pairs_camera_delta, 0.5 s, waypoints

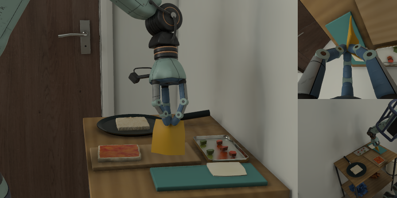R 52 50 1172, 6 99 -14, 78 4 63, 2, tips 0 -9 148, 7 4 149, -8 5 148. Base. Camera 457, 0 -97 -24

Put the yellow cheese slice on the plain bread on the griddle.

position x=-57 y=-51 z=+180 rotation rx=-1.1 ry=+1.2 rz=+0.4 grip=-2 thumb thumb_x=+0 thumb_y=+6 thumb_z=-4 index index_x=-8 index_y=-5 index_z=-5 middle middle_x=+8 middle_y=-4 middle_z=-5 | base forward=+0 left=+0 turn_left=+0.0
